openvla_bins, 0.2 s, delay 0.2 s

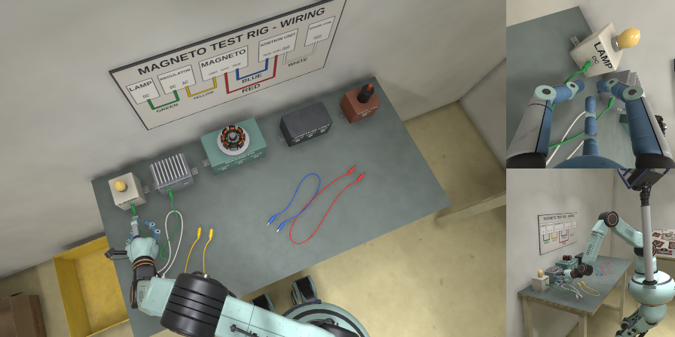R -359 175 1104, -30 -62 72, 74 -63 -24, 22, tips 0 -19 147, 16 9 147, -17 9 146. Base. Camera 2003, 1 -32 -95

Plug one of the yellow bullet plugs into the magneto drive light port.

158 141 123 116 138 149 40 128 128 128 128 128 128 128 128 128 128 128 128
